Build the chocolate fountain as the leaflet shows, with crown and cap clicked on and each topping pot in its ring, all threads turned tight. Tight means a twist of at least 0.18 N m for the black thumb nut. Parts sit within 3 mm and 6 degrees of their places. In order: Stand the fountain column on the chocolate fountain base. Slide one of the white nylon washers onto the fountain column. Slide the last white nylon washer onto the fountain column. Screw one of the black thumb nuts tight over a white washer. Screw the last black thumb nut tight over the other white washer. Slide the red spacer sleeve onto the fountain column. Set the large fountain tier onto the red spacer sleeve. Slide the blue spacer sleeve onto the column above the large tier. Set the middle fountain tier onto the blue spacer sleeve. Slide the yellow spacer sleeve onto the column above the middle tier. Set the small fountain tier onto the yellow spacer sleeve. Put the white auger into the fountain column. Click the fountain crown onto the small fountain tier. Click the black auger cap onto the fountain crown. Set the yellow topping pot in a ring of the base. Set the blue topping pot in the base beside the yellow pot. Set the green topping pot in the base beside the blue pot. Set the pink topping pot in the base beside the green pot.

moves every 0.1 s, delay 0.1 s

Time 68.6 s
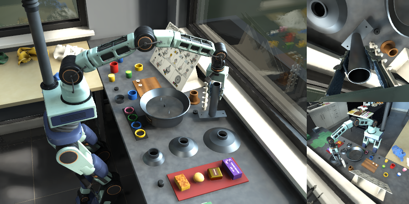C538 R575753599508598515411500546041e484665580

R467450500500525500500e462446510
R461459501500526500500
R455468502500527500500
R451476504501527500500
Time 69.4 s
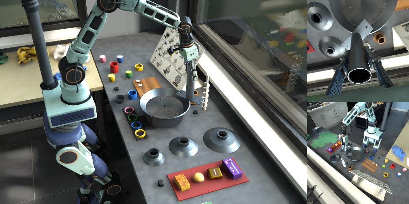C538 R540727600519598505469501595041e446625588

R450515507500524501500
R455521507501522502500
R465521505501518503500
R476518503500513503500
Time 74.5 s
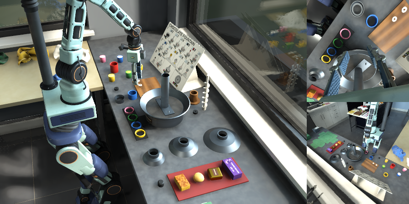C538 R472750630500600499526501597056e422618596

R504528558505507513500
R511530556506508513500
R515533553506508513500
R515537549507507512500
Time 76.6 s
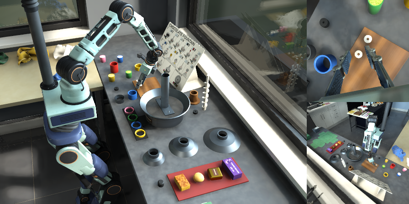C538 R475789671466593516544500590044e458656625

hold
hold
hold
hold
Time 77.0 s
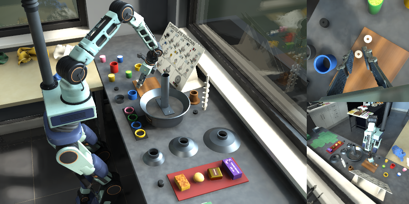C538 R475789671466593516544500590021e458656625

hold
R500497500500500500495
R500493500
R499489497500501499500
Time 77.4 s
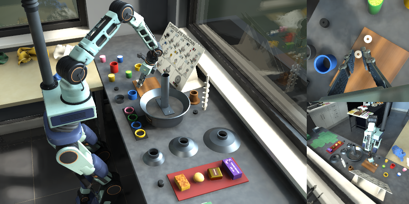C538 R475789671466593516544500590021e458655625

R497486491499502499500
R495481478498505497500
R493474461497509496500
R493469449497512495500
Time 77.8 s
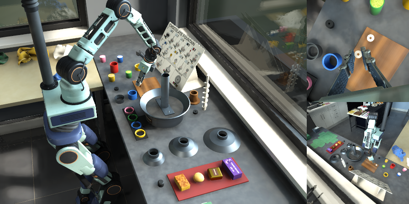C538 R474783667469594516547500588021e454648622

R496470444497514496500
R499472443496514497500
R503473442496514498500
R507475440497515499500
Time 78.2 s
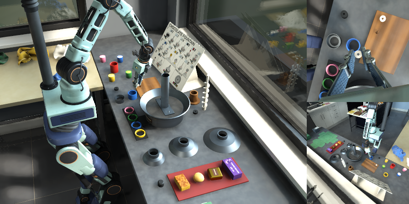C538 R472770643480596518564499577021e444631607

R512478440498515500500
R517481440499515500500
R522484441500515501500
R528489444501515502500
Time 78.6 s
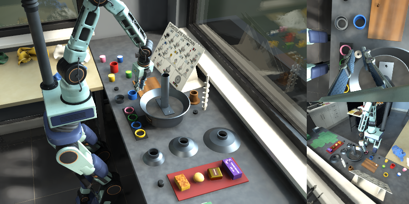C538 R477760618486597521580499560021e437622592

R535494446502515503500e520506487
R542502452504514502500e532514491
R547510461505511502500e542522490
R548518474505508502500
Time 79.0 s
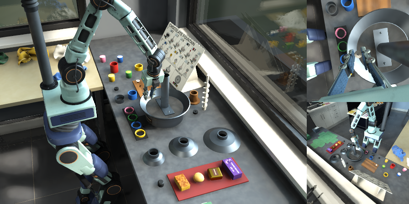C538 R495758593487595529592500539021e451627584

R547525488504506501500
R539526500503503500500
R527522507
R515514508
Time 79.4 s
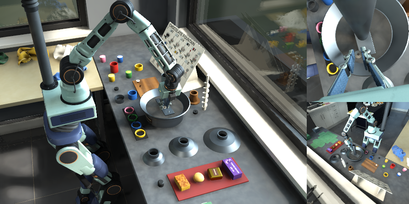C538 R512767588486593535594501533021e465638582

R506506505
hold
hold
R500500500
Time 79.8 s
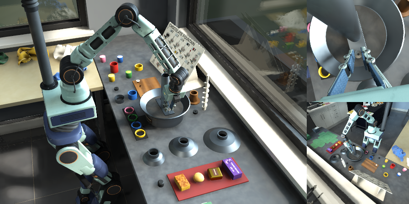C538 R516770590488593535594500533021e468641583

R501501500
R501502500
R500503500
R500504500
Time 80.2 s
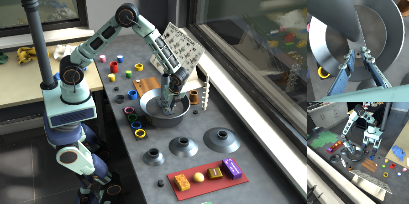C538 R516771590488593535594500533021e468642583

R500504500
R500504500
R500504500
R500505500
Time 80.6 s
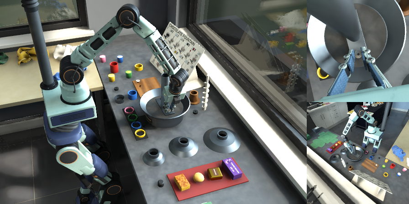C538 R516772590488593536594500533021e469643583

R500505500
R500505501
R500500500
hold
